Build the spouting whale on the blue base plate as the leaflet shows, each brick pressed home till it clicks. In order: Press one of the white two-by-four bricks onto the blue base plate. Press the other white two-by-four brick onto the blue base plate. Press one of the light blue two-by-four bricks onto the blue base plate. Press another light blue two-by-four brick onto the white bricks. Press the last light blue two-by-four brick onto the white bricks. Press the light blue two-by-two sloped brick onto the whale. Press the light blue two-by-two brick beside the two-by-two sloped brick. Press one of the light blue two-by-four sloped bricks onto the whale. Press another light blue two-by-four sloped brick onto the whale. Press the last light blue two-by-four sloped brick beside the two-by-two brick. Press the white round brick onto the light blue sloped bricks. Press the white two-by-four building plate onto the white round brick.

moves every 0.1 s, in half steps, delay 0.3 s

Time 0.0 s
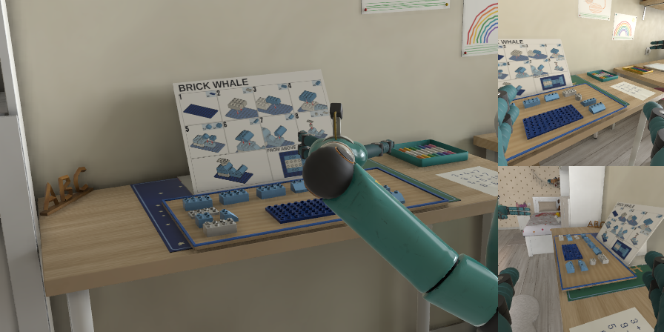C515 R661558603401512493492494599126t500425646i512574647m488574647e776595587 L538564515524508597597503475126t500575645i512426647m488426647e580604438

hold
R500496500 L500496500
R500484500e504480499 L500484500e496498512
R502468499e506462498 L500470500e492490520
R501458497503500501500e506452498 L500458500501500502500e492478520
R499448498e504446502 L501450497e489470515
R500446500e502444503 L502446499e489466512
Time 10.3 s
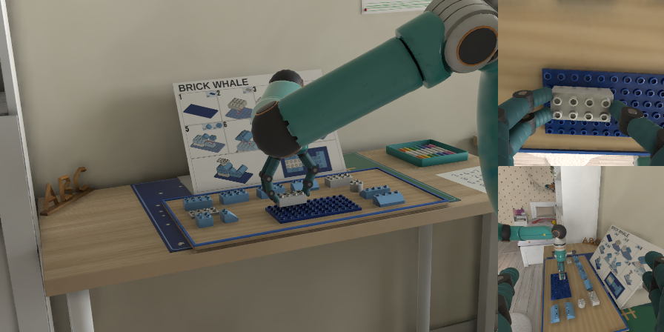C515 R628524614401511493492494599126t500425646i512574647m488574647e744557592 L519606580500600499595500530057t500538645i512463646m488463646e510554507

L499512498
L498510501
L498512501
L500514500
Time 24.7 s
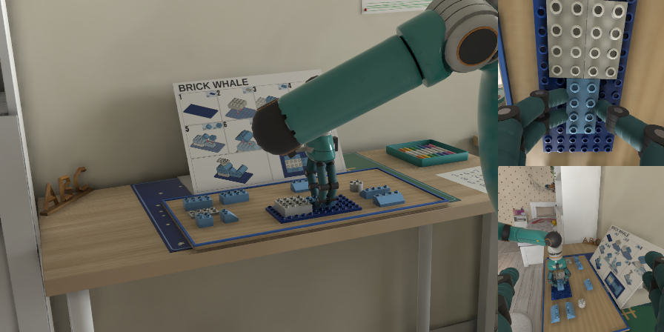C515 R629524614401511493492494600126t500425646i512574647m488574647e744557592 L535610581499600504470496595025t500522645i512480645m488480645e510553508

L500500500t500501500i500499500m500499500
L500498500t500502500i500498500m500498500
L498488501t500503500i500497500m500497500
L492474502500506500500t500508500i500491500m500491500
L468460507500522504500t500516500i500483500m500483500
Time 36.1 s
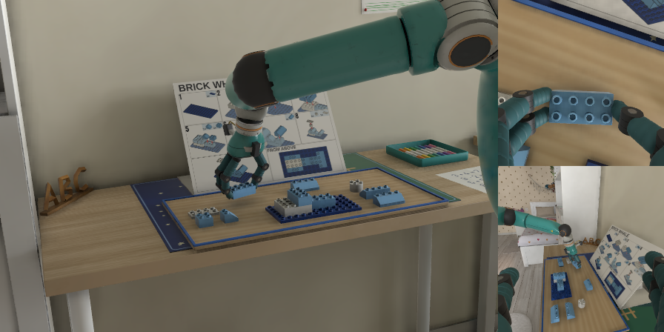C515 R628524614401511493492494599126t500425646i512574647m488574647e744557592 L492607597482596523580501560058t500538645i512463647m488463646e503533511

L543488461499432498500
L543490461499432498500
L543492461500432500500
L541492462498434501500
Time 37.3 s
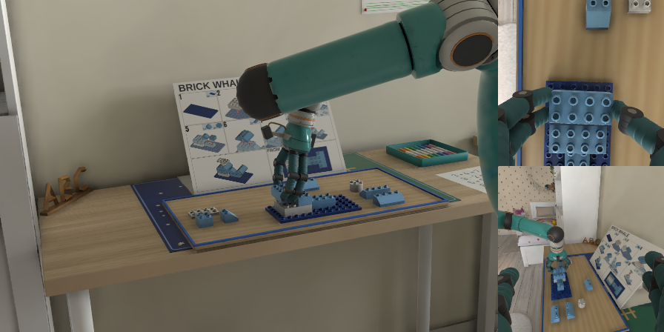C515 R628524614401511493492494599126t500425646i512574647m488574647e744557592 L515603575472596491470501596057t500538645i512463646m488463646e504538511

hold
L504502500
L509506500499500498500
L507508501
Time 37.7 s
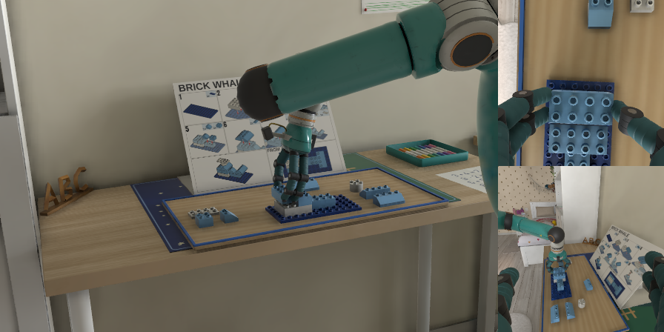C515 R628524614401511493492494599126t500425646i512574647m488574647e744557592 L515603575472596490470501595057t500538645i512463646m488463646e504539511

L503510501
L500512500
L500514500
L500516500
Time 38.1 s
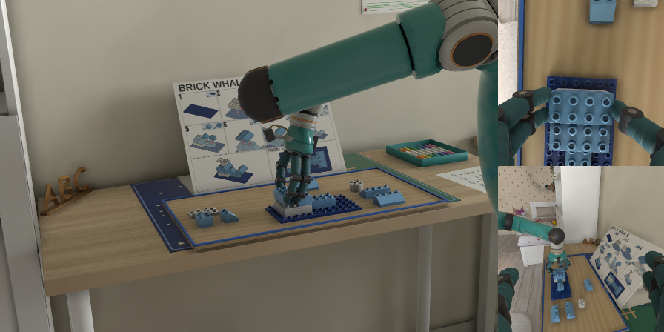C515 R628524614401511493492494599126t500425646i512574647m488574647e744557592 L516604575473596490470502595057t500538645i512463646m488463646e505540512

L501522497
L500526496
L502528495
hold
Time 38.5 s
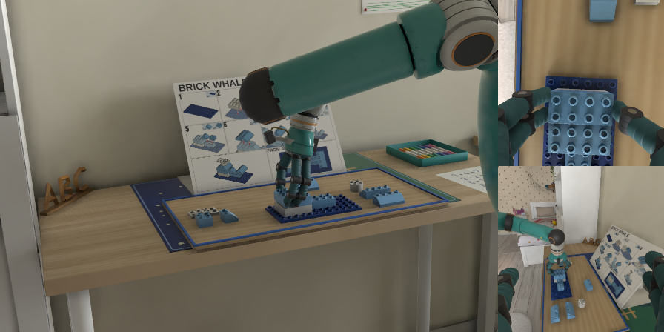C515 R629524614401511493492494599126t500425646i512574647m488574647e744557592 L516606575472596490470501595057t500537645i512463646m488463646e505540512

hold
L501512497499500498500t500479496i500516498m500516498
L500500500500500500500t500493499i500506500m500506500
L500500500t500501500i500499500m500499500
L500498500t500502500i500498500m500498500
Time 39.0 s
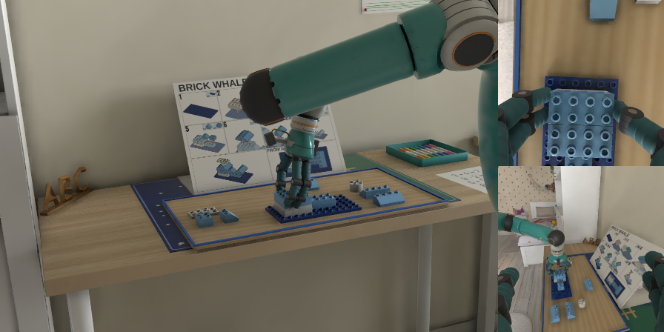C515 R629524614401511493492494600126t500425646i512574647m488574647e744557592 L516607575472596490470501595057t500538645i512463646m488464646e505541512

L498486501t500503500i500497500m500497500
L493470499501498497500t500503500i500496500m500496500
L467456496503490492500t500504500i500495500m500495500
L436452492505482484500t500495500i500505500m500505500
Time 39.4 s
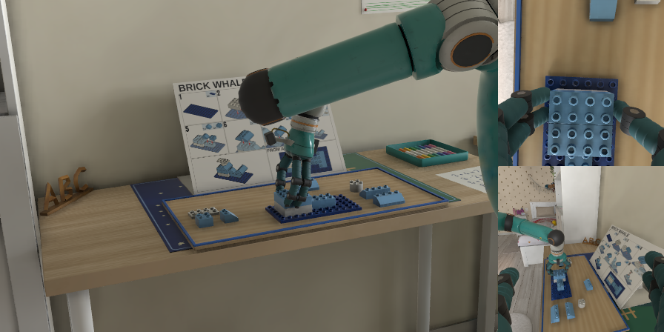C515 R628524614401511493492494599126t500425646i512574647m488574647e744557592 L516606575472596490470501595062t500541645i512461646m488461646e505540512

L407472488511474477500t500488500i500512500m500512500
L390496485514468473500t500488500i500512500m500512500
L395516485514468475500t500497500i500502500m500502500
L412526490513474480500t500489498i500508499m500508499
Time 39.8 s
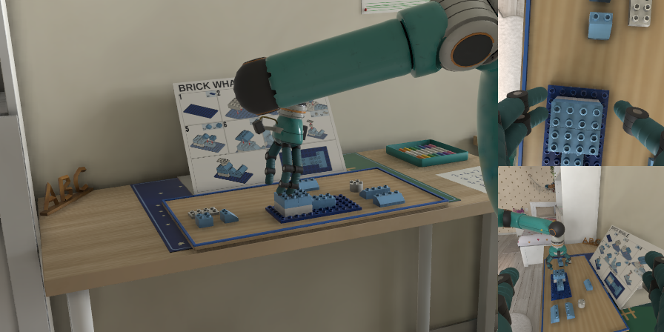C515 R628524614401511493492494599126t500425646i512574647m488574647e744557592 L509598574479597491463501593067t500542645i512458646m488459646e503534508

L446530495507486488500t500497500i500502500m500502500
L477528498504494496500t500489497i500510498m500510498
L495518498t500502501i500500501m500500501
Li500499501m500499501
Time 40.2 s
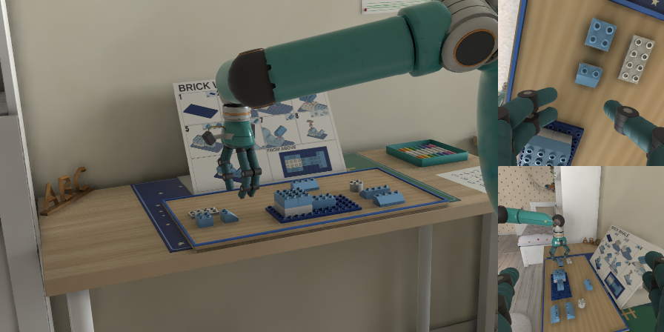C515 R628524614401511493492494599126t500425646i512574647m488574647e744557592 L488600572498600497444501583045t500531645i512469646m488469646e502531500

L500502500500500500500m500497501
hold
hold
L500512500
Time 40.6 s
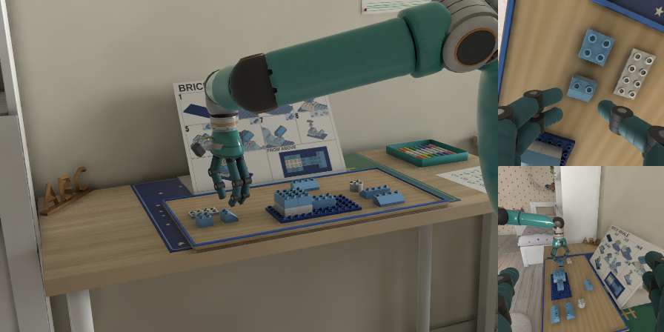C515 R628524614401511493492494599126t500425646i512574647m488574647e744557592 L485604571500600500442501581038t500527645i512473646m488473647e502533500

L501522502
L500530500
L498530501t500496500i500505500m500505500
L500524500t500488500i500512500m500512500
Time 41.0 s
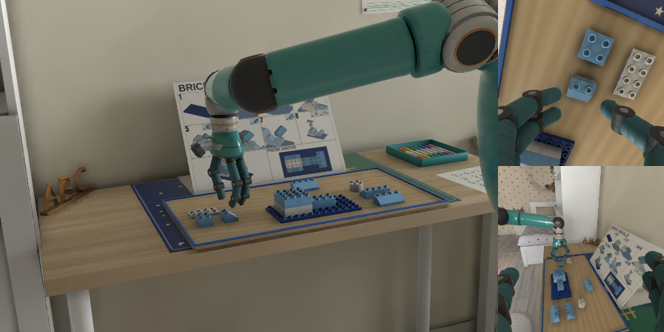C515 R628524614401511493492494599126t500425646i512574647m488574647e744557592 L485605571500600500441501581040t500529645i512472647m488472647e502534500

L500516500t500494499i500505499m500505499
Lt500498500i500502500m500502500
Lt500497499i500504499m500502499
L500502500t500487496i500511497m500510497
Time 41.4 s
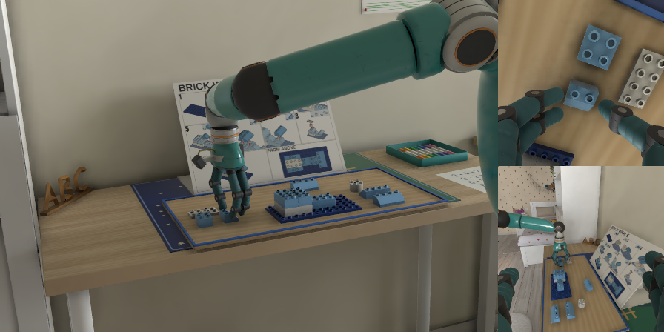C515 R628524614401511493492494599126t500425646i512574647m488574647e744557592 L485611571501600499442501581031t500525645i512476647m488476647e503537501

L500498500t500478491i500518494m500517494
L503488501t500475489i500522492m500518494
L510472502t500479490i500524491m500511496
L533454508t500481492i500528489m500506498
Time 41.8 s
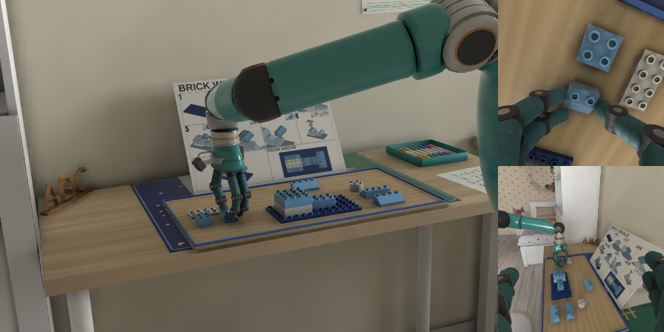C515 R628524614401511493492494599126t500425646i512574647m488574647e744557592 L485612571500600499442501581024t500521645i512478647m488482646e503537501

L560444513500502500500t500483493m500502500
L581446516t500484494i500528490m500500501
L597450519497504499500t500485494i500525491m500498501
L604458520t500487494i500523492m500497501
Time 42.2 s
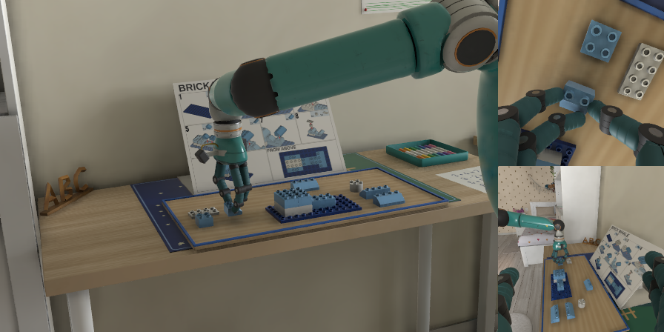C515 R628524614401511493492494599126t500425646i512574647m488574647e744557592 L490604573500600500442500581012t500515643i512475648m488499640e502533500

L606466521499504498500t500489495i500522493m500496501
L609480522t500490496i500521493m500496501
L605494522500502500500i500523492m500497501
L580526518500502500500i500524492m500499501
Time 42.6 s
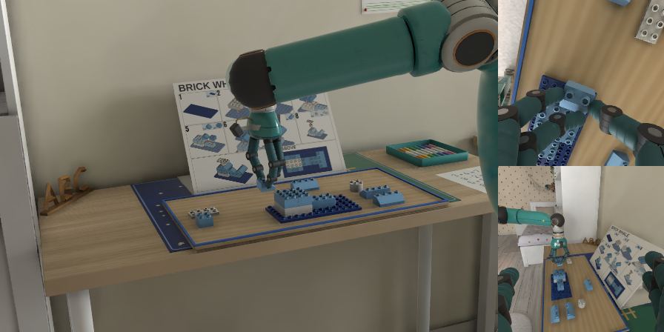C515 R628524614401511493492494599126t500425646i512574647m488574647e744557592 L508595576500600499443501582013t500516644i512475648m488497641e502532502

L553552512t500488495m500501500
L527552505499502498500t500487495i500525491
L507536501
L500518500
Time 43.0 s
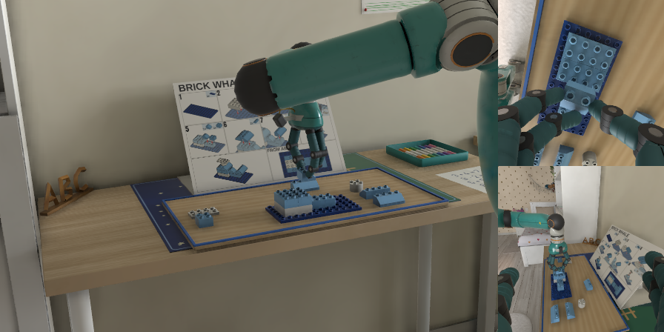C515 R628524614401511493492494599126t500425646i512574647m488574647e744557592 L529594581499600499445500583015t500517644i512475648m488494642e504537511

Lt500488496i500523492
hold
Lt500489496m500499500
L498500501t500489496i500520493m500498501
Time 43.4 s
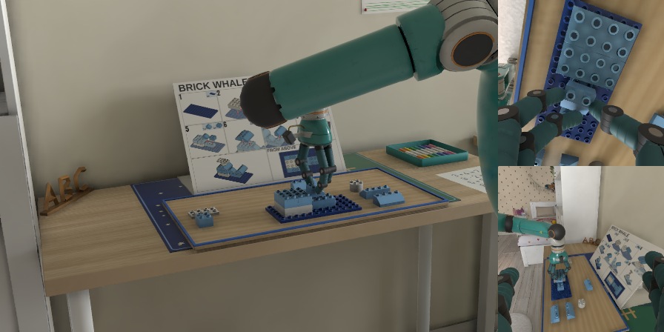C515 R628524614401511493492494599126t500425646i512574647m488574647e744557592 L533602581500600499446501584015t500517644i512476648m488495642e506542512

L494502501493496499500t500490496i500519494
L489504501488494499500i500520493
L492508502491496500500
L496510502
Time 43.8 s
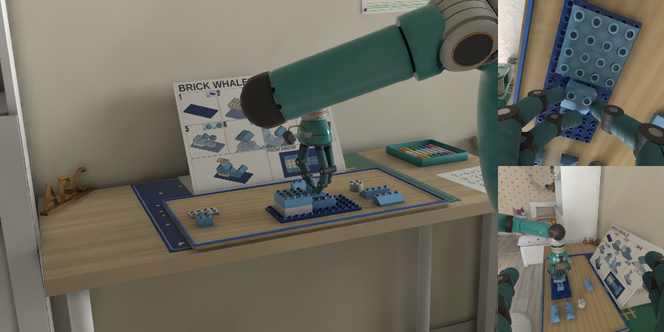C515 R628524614401511493492494599126t500425646i512574647m488574647e744557592 L533602582500600499446501584015t500518645i512476648m488494642e506542512

L500512500
L501514497
L501520497
L501524497t500487496i500521493m500501500
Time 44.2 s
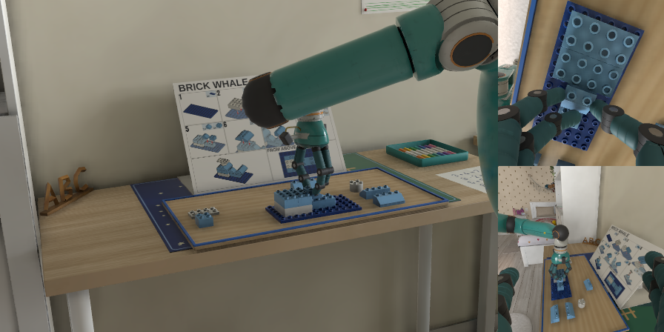C515 R628524614401511493492494600126t500425646i512574647m488574647e744557592 L531604582501600493443506582016t500518645i512476647m488493643e506543515

L500522496t500483493i500519495m500502500
Lt500481492i500521494m500503500
Lt500480491
Lt500481492
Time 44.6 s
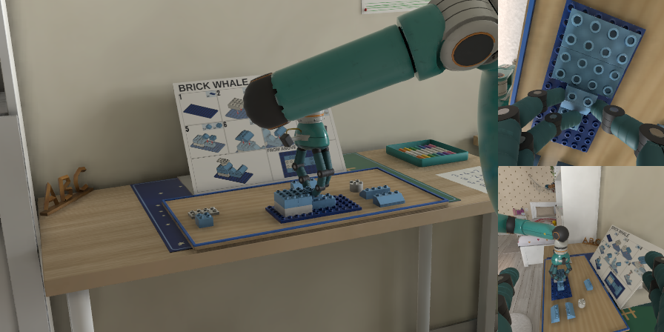C515 R629524614401511493492494599126t500425646i512574647m488574647e744557592 L531605582500600494443505582016t500518645i512477647m488493642e507543515

Lt500486495i500516496m500502500
L500506500t500495499i500506499m500501500
L500500500t500501500i500499500m500499500
L500498500t500502500i500498500m500498500
L500496500t500503500i500497500m500496501
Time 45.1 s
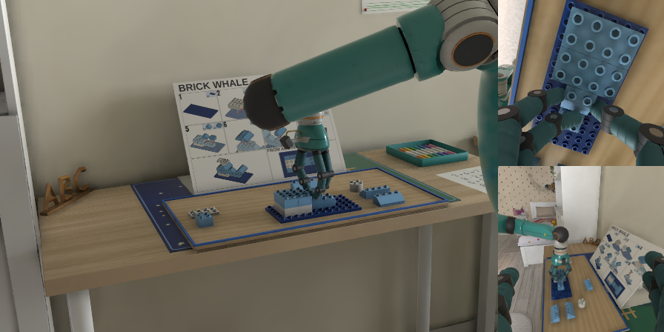C515 R628524614401511493492494600126t500425646i512574647m488574647e744557592 L531606582501600493443506582015t500518645i512476647m488494642e507544515

L500486500t500504500i500497500m500495501
L497470499t500508500i500494499m500485503
L484448495499502503500i500498499m500484503
L464434491497506504500t500505500i500500499m500486503
